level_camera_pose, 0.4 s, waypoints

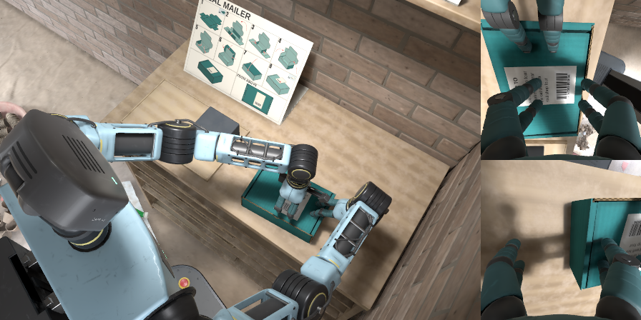R 260 1122 398, -18 98 11, -83 -21 51, 112, tips 18 -66 131, 19 66 131, -19 66 131, -19 -66 131. L 132 1087 443, -3 100 -5, -51 -6 -86, 55, tips 19 36 131, 19 -35 131, -19 -36 132, -19 35 131. Base. Camera 1989, -1 88 47, 100 1 0
R565780350482598511417479551112t500500500i500500500m500500500r500500500 L533772361497600495449494414055t500500500i500500500m500500500r500500500 B500500500

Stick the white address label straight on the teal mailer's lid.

R565781350482598510417480552112i500500501m500494502 L535772363498600497449496414040t500491499i500512498m500512498r500489499
